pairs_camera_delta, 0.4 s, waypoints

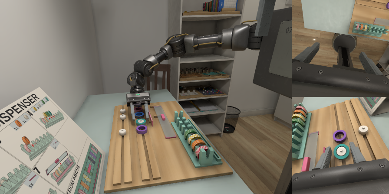R -24 91 687, 13 83 -54, -99 8 -11, 50. L 226 -107 239, 4 93 37, -6 -37 93, 110. Camera 389, -4 -93 -37

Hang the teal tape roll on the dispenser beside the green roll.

R: position x=+0 y=+6 z=+2 rotation rx=+0.0 ry=+0.0 rz=+0.1 grip=+3 | L: position x=+0 y=+0 z=+0
